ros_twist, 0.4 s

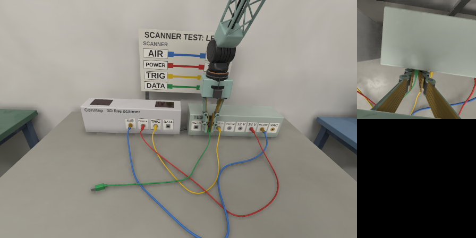R 225 -783 69, 0 1 -100, -100 -1 0, 15. Camera 411 -67 507, -5 -87 -49, -100 3 5

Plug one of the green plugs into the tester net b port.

twist: {linear: {x: 0.001, y: -0.024, z: -0.001}, angular: {x: 0.00, y: 0.00, z: 0.00}}
gripper: {position: 0.005}
